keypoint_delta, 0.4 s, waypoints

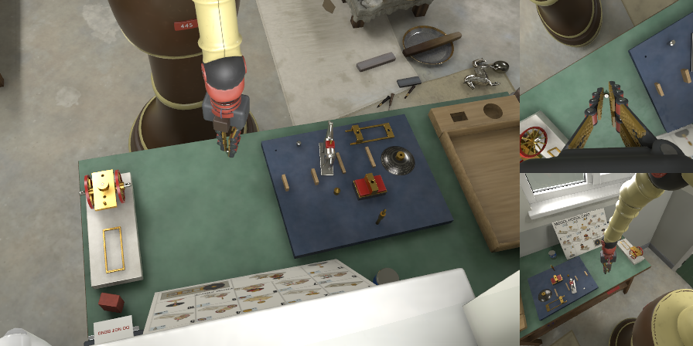R -36 1023 635, 1 100 1, 97 -1 -24, 10. Camera 1126, 3 88 48, 100 -4 0

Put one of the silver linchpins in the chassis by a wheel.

R350477443510500503482501491
